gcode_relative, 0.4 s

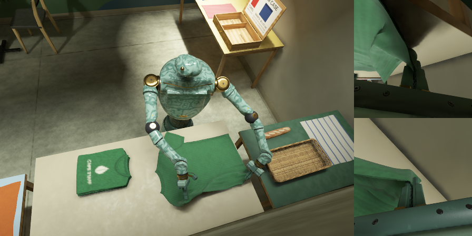R 756 -18 972, 81 17 -57, 58 -37 72, 3. L 623 438 869, 52 -53 -67, 81 56 19, 3. Base. Camera 972 -185 2293, -51 9 -86, 4 100 8

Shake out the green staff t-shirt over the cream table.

T1 G91 G1 X0.5 Y0.3 Z1.4 A0.0 B0.0 C0.0 S3.3
T2 G91 G1 X1.8 Y0.7 Z1.5 A0.0 B0.0 C0.4 S3.0
